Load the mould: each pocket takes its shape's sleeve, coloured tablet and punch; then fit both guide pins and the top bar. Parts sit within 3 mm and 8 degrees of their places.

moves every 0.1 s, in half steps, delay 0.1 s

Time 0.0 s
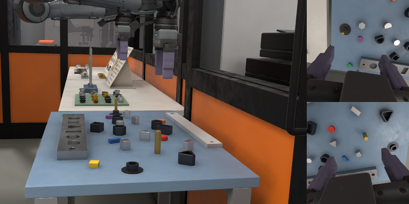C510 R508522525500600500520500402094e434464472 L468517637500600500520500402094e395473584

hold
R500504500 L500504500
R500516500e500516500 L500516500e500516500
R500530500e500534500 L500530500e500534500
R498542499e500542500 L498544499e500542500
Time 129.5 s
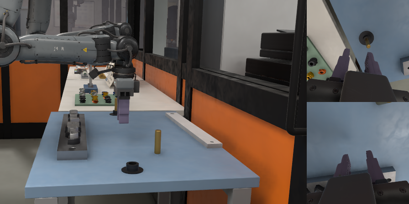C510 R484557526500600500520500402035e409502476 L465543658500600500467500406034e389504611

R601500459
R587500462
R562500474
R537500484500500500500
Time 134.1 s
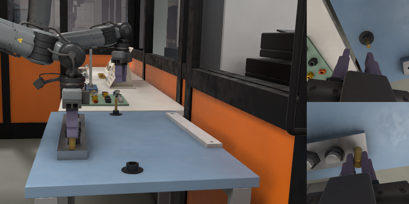C510 R447562501500600500520500402018e369478466 L465543658500600500467500406034e389504611

hold
hold
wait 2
R500474500 L499504497500492500495
R504448498 L497512493500480500500
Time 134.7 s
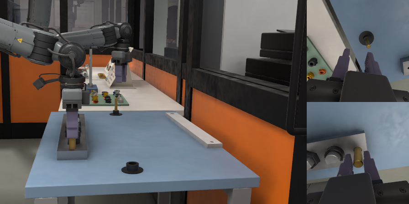C510 R447561501500600500520500402025e369477465 L465543658500600500468500405034e389504611

R523452487500494500500 L493534488500466500500
R551466476500486500540e502528563 L491550485500452500500
R581482464499478502540e524554602 L489538483500440500500
R604496451499472502540e556570611 L489520481500432500500
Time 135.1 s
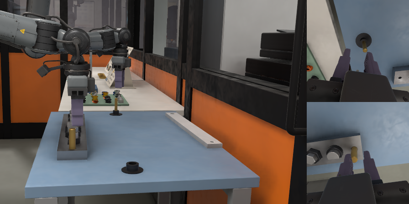C510 R455552498500600500528500404025e371483477 L463551655500600500498500400029e386504610

R614500446500470500540e585574589 L492514480500436500500e478496512
R614496446500470500540e604568554 L490516482500446500500
R610482445498470499540e611558525 L493520488500466500500
R606466448498470499536e613548507 L497524493500486500500
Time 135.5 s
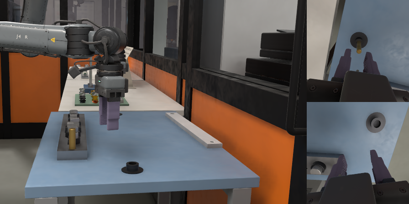C510 R479551486500600501549501413065e392498492 L461554651500600500542500409029e382503611

R598460452498472499500e609538497 L499516497500496500500
R591462457498476499500e601526492
R566476469498484499500e575514492
R541490481500490500500
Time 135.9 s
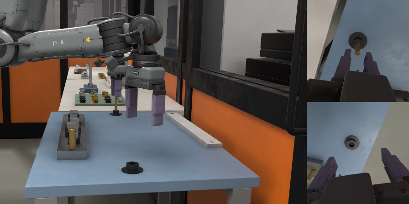C510 R500543476500600500565500424094e413504491 L461557651500600500545500411029e382503610

R515498491
R504500498
R500500500498500499500
hold
